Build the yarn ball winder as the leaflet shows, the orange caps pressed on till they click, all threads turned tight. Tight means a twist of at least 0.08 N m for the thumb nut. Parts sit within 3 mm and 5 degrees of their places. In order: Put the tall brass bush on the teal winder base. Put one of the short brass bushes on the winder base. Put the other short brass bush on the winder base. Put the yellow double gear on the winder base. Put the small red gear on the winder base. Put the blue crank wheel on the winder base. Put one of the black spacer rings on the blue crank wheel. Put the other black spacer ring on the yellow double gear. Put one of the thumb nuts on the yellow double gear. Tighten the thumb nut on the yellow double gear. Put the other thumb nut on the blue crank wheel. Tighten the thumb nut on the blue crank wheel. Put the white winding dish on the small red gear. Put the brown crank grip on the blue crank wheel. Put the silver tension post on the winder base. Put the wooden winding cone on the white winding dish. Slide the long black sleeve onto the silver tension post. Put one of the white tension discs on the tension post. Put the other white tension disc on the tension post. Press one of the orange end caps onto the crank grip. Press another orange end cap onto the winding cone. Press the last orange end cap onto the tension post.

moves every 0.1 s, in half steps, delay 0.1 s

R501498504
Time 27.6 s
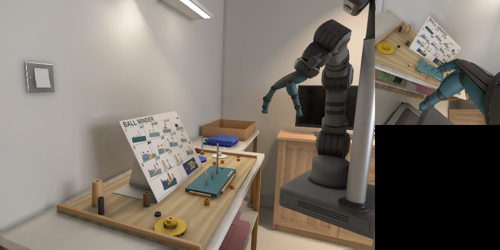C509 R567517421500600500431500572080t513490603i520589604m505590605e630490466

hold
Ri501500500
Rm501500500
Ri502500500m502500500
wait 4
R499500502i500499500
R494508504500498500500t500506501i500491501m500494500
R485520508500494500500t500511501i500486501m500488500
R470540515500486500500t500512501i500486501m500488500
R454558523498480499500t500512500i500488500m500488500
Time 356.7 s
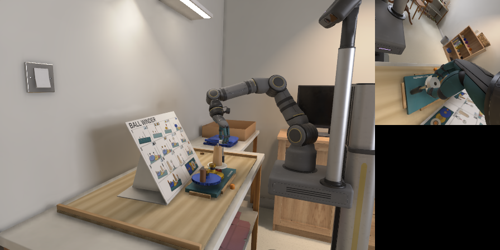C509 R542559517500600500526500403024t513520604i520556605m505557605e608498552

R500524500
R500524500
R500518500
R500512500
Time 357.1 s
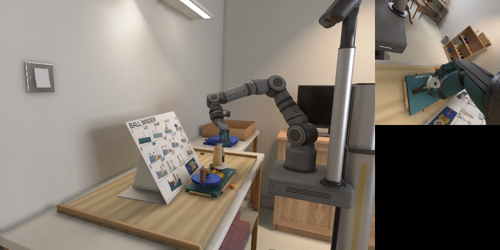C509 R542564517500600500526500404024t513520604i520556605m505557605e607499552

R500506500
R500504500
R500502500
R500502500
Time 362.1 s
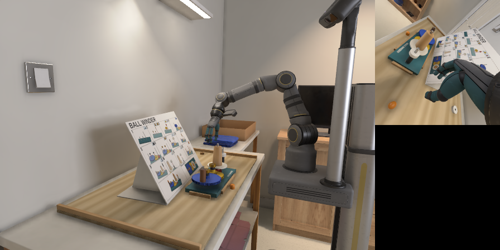C509 R531564545500600500435500424044t512511604i521568605m505568605e618493549

R399540561501558503500
R387546553501550503500
R380548544501546503500
R375550538502544501500
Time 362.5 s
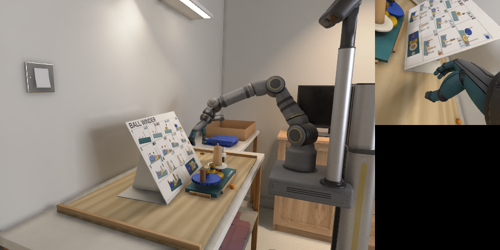C509 R513572556501600499412500453044t512511604i521568605m505568605e609499554

R374550536502542501500
R382548532502540501500
R393544530501536503500
R415536522503530503500
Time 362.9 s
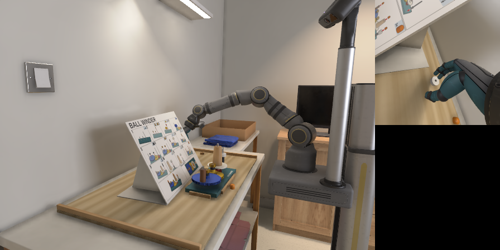C509 R491581563501600499402501478044t512511604i521568605m505568605e591512554

R440526516503520503500
R466514508502512501500
R484506503
hold
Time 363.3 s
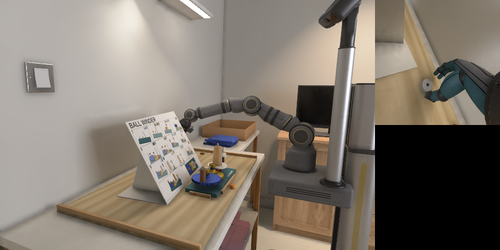C509 R480585565501600499400500491044t512511604i521568605m505568605e580523551

hold
hold
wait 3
R501510498
R499522497
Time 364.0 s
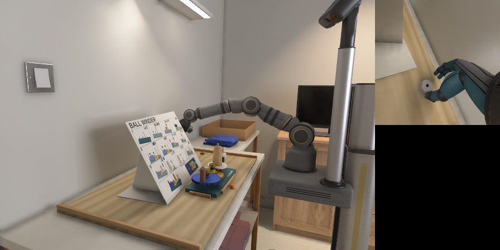C509 R480585565500600500400500491044t512511604i521568605m505568605e580524551

R499532497
R498534499
R500530500
R502524501
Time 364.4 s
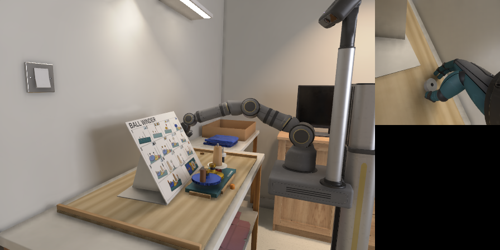C509 R479591565501600500400501491044t512511604i521568605m505568605e579526551

R501512503
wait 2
Rt500503500i499497500m500498500
Rt500506500i499495500m500495500
hold
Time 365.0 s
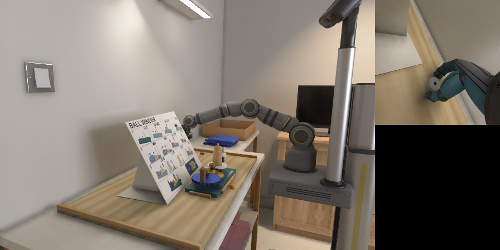C509 R479593565500600500400500491044t512511604i520567605m505568605e579527551

R500500500t500505500i500495500m500495500
Rt500505500i500495500m500495500
Ri500495500
Rt500504500i500495500m500495500
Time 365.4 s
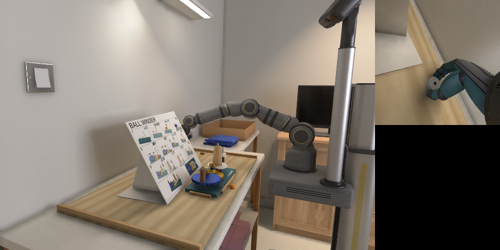C509 R479593565500600500400500491033t512516605i520561605m505562605e579527551

Rt500505500i500495500m500496500
Rt500505500i500495500m500495500
Rt500501500i500495500m500501500
Rt501505499i500498499m500499499
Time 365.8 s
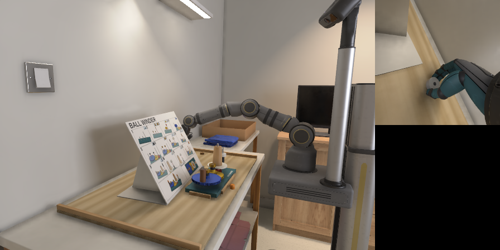C509 R479593565501600500400501491027t512517605i520556606m505557605e579527551

Rt501511498i499497499m500497499
Rt501516496i499494498m500494498
Rm500494498
Rt501515496i499492498m500493498
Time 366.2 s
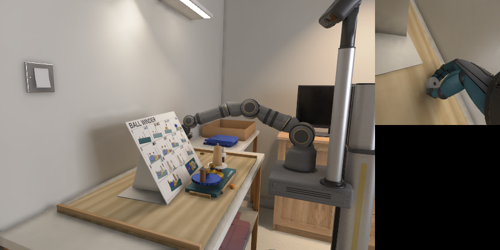C509 R479593565501600500400501491025t512519605i520556605m505557605e579527551

hold
Rt502514497
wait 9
R502488501
R504474499500496500500
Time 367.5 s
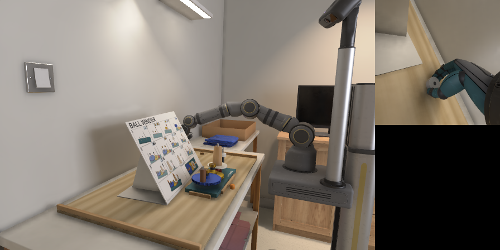C509 R479593565500600500400500491024t512519604i520556605m505556605e579527551

R522460497501482503500
R542456493499464502500
R568458487500442500500
R584460482500426500500
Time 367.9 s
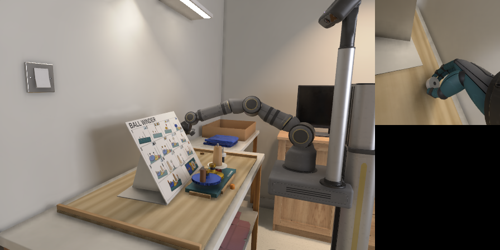C509 R483587564500600500402500481024t513519604i520556605m505556605e582522554

R596462479500418500500
R598462478498414499500
R595464475499414497500
R594464472499414497500
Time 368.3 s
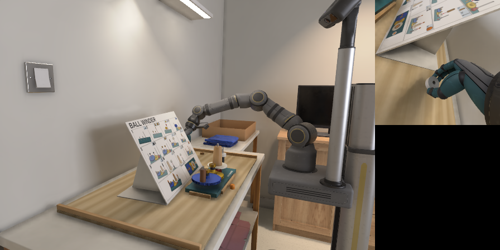C509 R499580560499600501423500437023t513520604i520556606m505555605e592516561

R589464468499414497500
R585462461498416499500
R581458447498424499500
R582452432499434497500
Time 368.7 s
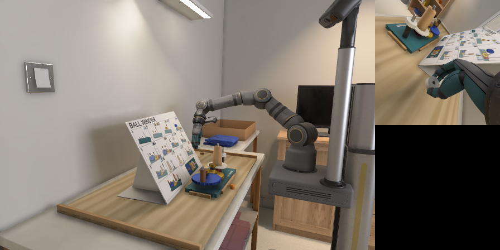C509 R516574555499600500467500406023t513520604i520556606m505555605e597514564

R579446417501448498500
R573442400501456498500
R565440389499462497500
R555442386499464497500
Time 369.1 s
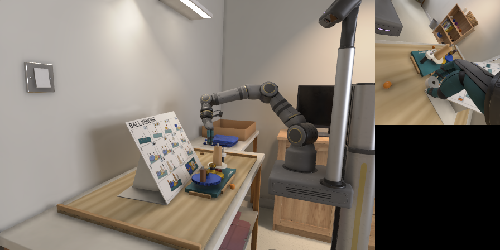C509 R530564540499600501502501400023t513520604i520556606m505555605e604505559

R549454392499468497500
R542468406498472499500
R527494439498482499500
R513514473
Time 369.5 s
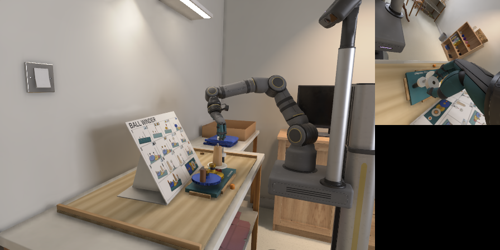C509 R540556520499600501523501403023t513520604i520556606m505555605e608498551

R502518494
hold
hold
hold
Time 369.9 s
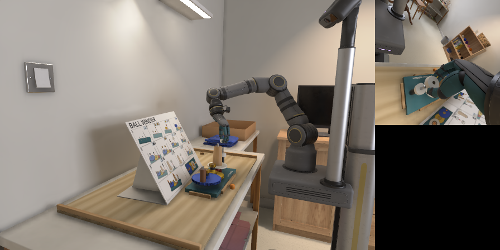C509 R541558516500600500527500404023t513520604i520556606m505555605e608498551

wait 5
R499504502
R499512502
R499518502
R499520502
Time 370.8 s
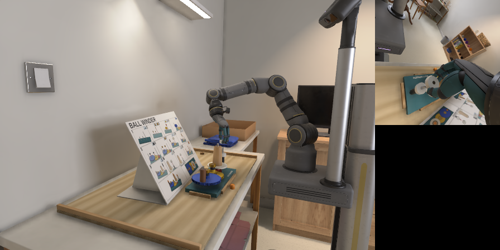C509 R541559517500600500526500404023t513520604i520556606m505555605e607498551

R499522502
R500522500
R500516500
R500510500
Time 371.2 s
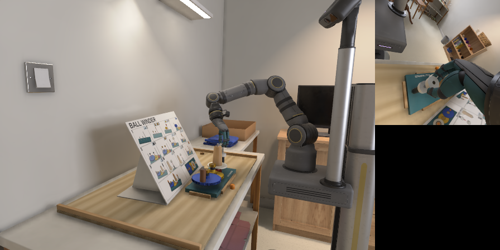C509 R541563517500600500526500404023t513520604i520556606m505555605e607499552

R500506500
R500504500
R500504500
R501504498
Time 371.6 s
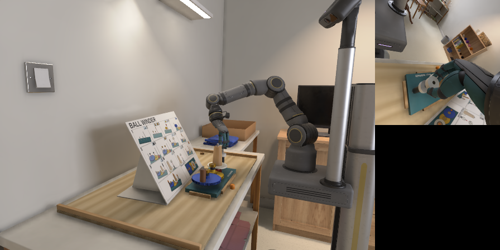C509 R541565516500600500526500404023t513520604i520556606m505555605e606500553

hold
R500504500
R499504502
R499506504
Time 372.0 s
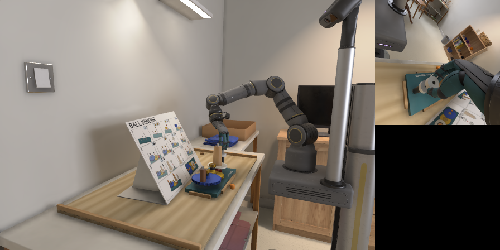C509 R541566516500600500526500404023t513520604i520556606m505555605e606500553

hold
hold
hold
R500504500501500498500
R500510500
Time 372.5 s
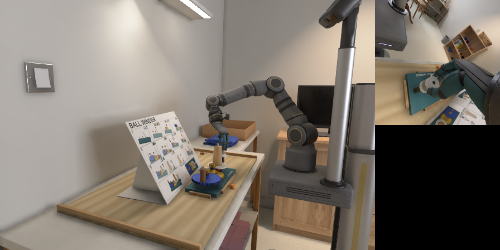C509 R541566516500600500526500404023t513520604i520556606m505555605e606500553

R499514502501500496500
R499516502
R500514500
R500514500501500498500
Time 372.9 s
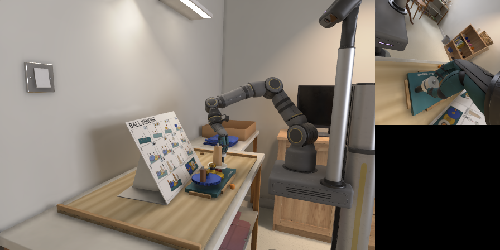C509 R541569516502600500526500404023t513520604i520556606m505555605e604501553

hold
Ri499491498m500496499
hold
hold
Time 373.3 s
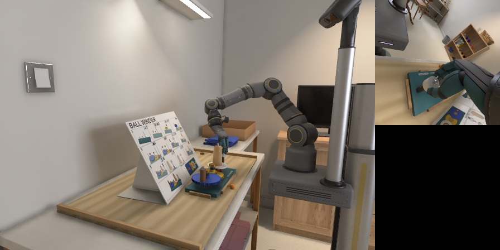C509 R541571516503600501526500404023t513520604i520556606m505555605e603502554

Rt501507499i499495499m500498500
Rt500499500i499500500m500500499
Ri500501500m500501500
Rt500499500i500502500m500502500
Rt500499500i500502500m500502500
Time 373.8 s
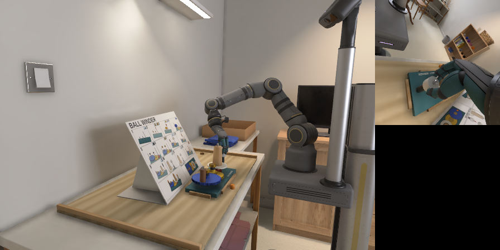C509 R541571516503600501526500404026t512518605i520557606m506556605e603502554

Rt500497500i500503500m500503500
Rt500492500i500509500m500509500
Rm500510500
Rt500496500i500506499
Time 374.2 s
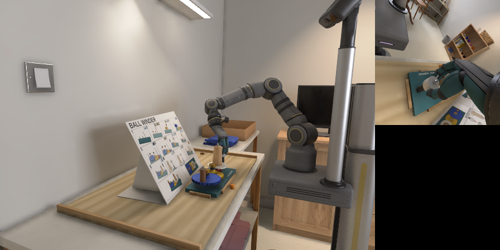C509 R541571516503600501526500404033t512515605i520561606m506560605e603502554

hold
hold
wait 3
R501492503
R501480503
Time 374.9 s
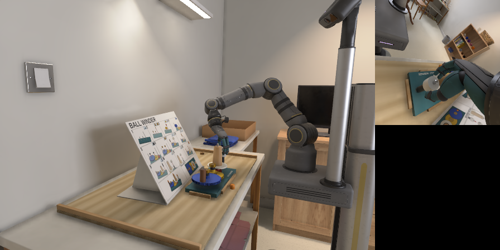C509 R541571516503600501526500404044t512511605i520567605m506567605e603502554

R499460504500502500500
R495442509500504500500
R482448528500522500500
R461476559498548499500
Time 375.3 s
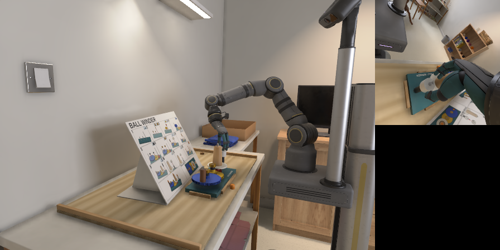C509 R540564517502600501525500403044t512511605i520567605m506567605e605500552

R446506587500572500500
R437520601500584500500
R435522605501586503500
R433524604499586502500
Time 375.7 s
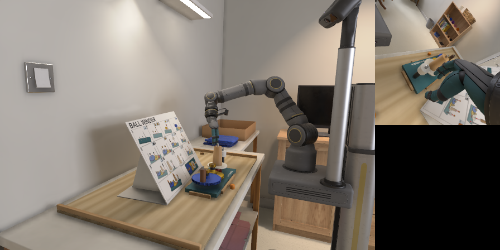C509 R532563530503600500487500401044t512511605i520567605m506567605e607500554

R433524604501586503500
R433524604501586503500
R435524605501586503500
R433524604501586503500
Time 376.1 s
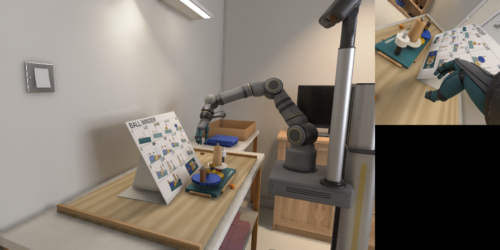C509 R519567549502600499437500423044t512511605i520567605m506567605e607502557

R433524604502586501500
R433524604502586501500
R433524604504586501500
R432524602504588501500
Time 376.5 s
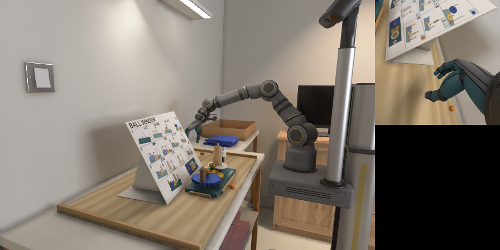C509 R507572568502600498406501467044t512511605i520567605m506567605e602505557

R432524602504588501500
R432524604504586501500
R436524597504582501500
R444524587504574501500
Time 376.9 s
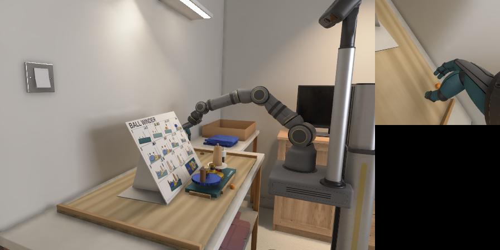C509 R494576588501600498403502522044t512511605i520567605m506567605e590512554

R458526562504556501500
R474530533504530501500
R487526513
R497514503
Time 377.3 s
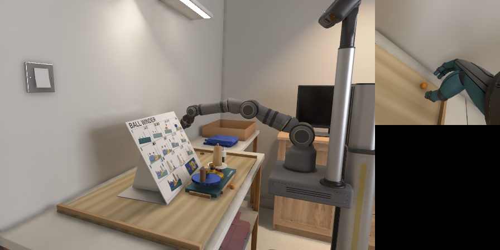C509 R486581600501600499417501556044t512511605i520567605m506567605e578528552

hold
hold
hold
Rt500506500i500495500m500495500
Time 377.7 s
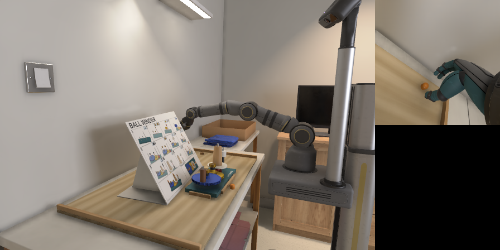C509 R486583600500600500418500557044t512511605i520567605m506567605e578529552

hold
Ri500495500
Ri499499500m500499500
Rt501507499i499497500m500497500
Rt500502499i500499500m500499500
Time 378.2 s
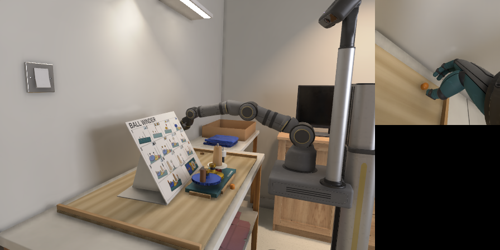C509 R486583600500600500418500557033t512516605i520562605m506563605e578529552

Rt501506499i500497500m500497500
Rt500498500i501500500m500500501
hold
Ri500501500m500501500
hold
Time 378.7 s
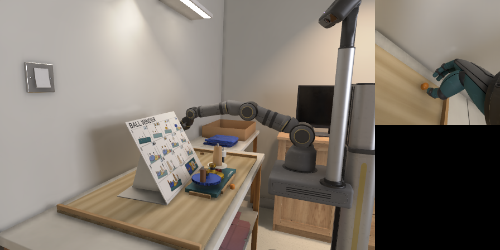C509 R486583600500600500418500557030t513519604i520561605m506561606e578529552

hold
R498508499
R496518499
R496532499
R500540500
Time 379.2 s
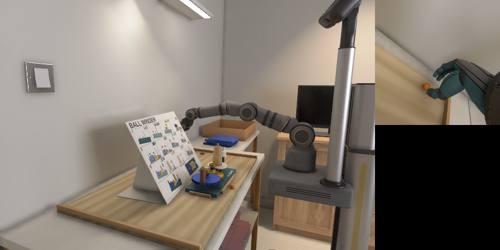C509 R485585600500600500418500557030t513518604i520561605m506561605e577530552

R500538500
R499528502
R499520502
R501516503
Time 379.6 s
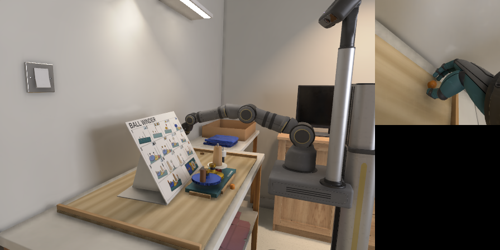C509 R485592600501600500418500557030t513518604i520561605m506561605e577532552

hold
R502504501
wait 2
R500500500t500504500i500496500m500495500
R500498500
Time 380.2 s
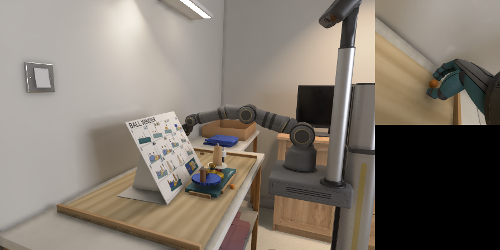C509 R485593600500600500418500557030t513518604i520561605m506561605e576533552

Ri500496500
Rt500503500i500496500m500495500
R502498501t500503500i500496500m500495500
Ri500496500m500495500
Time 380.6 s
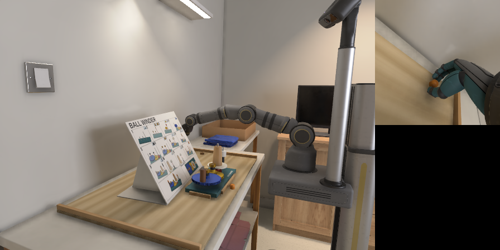C509 R485593600500600500418500557022t513522604i520557605m506556605e576533552

Rt500503500i500496500m500495500
Rt500503500i500496500m500495500
Rt500503500i500496500m500495500
Rt500499500i500495500m500501500
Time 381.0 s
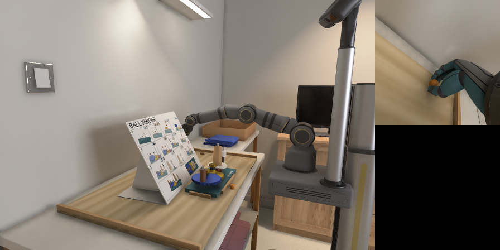C509 R485593600500600500418500557014t513524604i520552605m506551605e577532552

Ri500495500
Rt500504500i500499500m500497499
Rt501511498i499498499m499493498
Rt501512497
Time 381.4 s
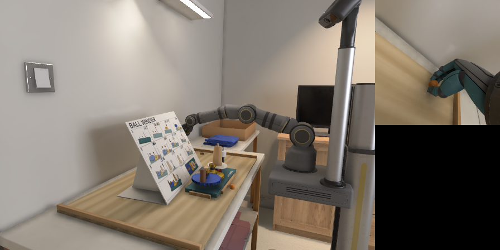C509 R485593600500600500418500557013t513523605i520548606m506550605e577532552

Rt501512496i499496498
Rm500494497
Ri499495498
R500498500m500493497
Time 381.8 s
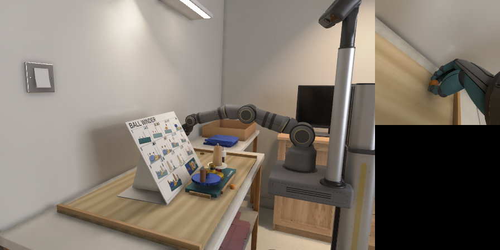C509 R485593600500600500418500557010t513526604i520549605m505549606e577532552

R500488500t500511497
R503474497
R513454481499492502500
R527442458500484500500
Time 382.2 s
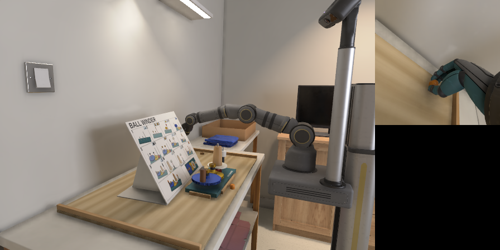C509 R485591600500600500418500557010t513526604i520549605m505549606e577531552

R544434430500474500500
R555432411500466500500t500513496
R561432400500462500500t500514496i499495498m500492496
R561432398498460499500t500516495i499494498m500491496
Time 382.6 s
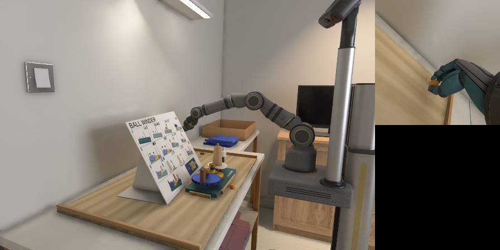C509 R492580589499600500410499544010t513526604i520549605m505549606e585513548

R562432396499460497500
R561432398499460497500
R558436395499460497500t501515495
R554442389498460499500
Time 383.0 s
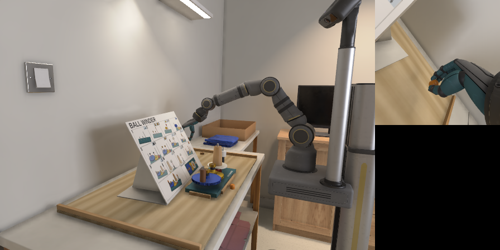C509 R503567570499600501402499521010t513526604i520548605m506549606e601498542

R548452383498460499500
R539460378499460497500
R526470372499462497500
R517480368498464499500
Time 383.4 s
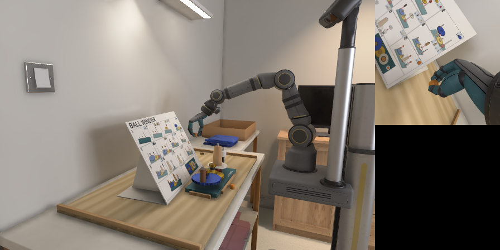C509 R513558549499600500400499495010t513526604i520548605m506549606e613491535

R508490363498466499500
R503498364498468499500
R499500365498468499500
R500502367498468499500t501514496i499496499
